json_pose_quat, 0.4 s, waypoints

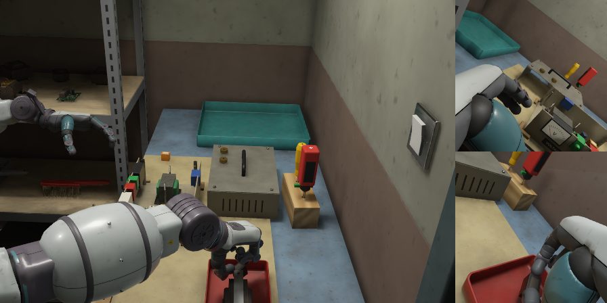R 539 -579 863, 14 2 -99, 99 7 14, 11, tips 26 36 132, 26 79 136, 9 56 79. L 417 44 936, 7 -92 -39, -100 -7 0, 105, tips 21 5 153, 30 -121 155, 6 -121 154. Base. Camera 76 -1203 1549, 50 74 -45, 84 -54 3
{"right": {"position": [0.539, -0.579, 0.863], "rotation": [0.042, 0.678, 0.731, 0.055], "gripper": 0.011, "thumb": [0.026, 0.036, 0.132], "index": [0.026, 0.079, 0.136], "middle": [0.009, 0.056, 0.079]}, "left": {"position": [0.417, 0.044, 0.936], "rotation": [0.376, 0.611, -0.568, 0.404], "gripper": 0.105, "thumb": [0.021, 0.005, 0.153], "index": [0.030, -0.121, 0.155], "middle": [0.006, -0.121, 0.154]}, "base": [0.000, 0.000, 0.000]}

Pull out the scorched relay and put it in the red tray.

{"right": {"position": [0.539, -0.578, 0.832], "rotation": [0.045, 0.678, 0.732, 0.054], "gripper": 0.000, "thumb": [0.026, 0.043, 0.129], "index": [0.027, 0.072, 0.132], "middle": [0.009, 0.055, 0.079]}, "left": {"thumb": [0.021, 0.004, 0.154], "middle": [0.005, -0.121, 0.154]}}
